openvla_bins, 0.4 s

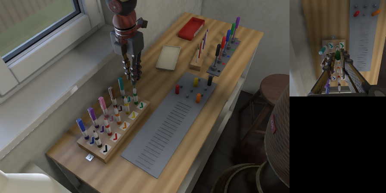R -43 -72 816, 7 65 75, 83 38 -40, 15. Camera 755, -6 -65 -76

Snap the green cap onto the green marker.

129 143 147 128 128 128 1
